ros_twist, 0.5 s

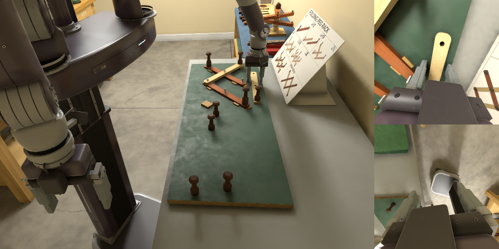R 270 -363 228, 0 0 -100, -88 -47 0, 94. L 382 553 33, 0 0 -100, 95 31 0, 46. Base. Camera 608 -536 633, -38 69 -61, 90 43 -7

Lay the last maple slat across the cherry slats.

right_twist: {linear: {x: 0.000, y: 0.000, z: 0.000}, angular: {x: 0.00, y: 0.00, z: 0.00}}
right_gripper: {position: 0.094}
left_twist: {linear: {x: 0.000, y: 0.001, z: 0.004}, angular: {x: 0.00, y: 0.00, z: 0.00}}
left_gripper: {position: 0.000}
cmd_vel: {linear: {x: 0.000, y: 0.000}, angular: {z: 0.000}}
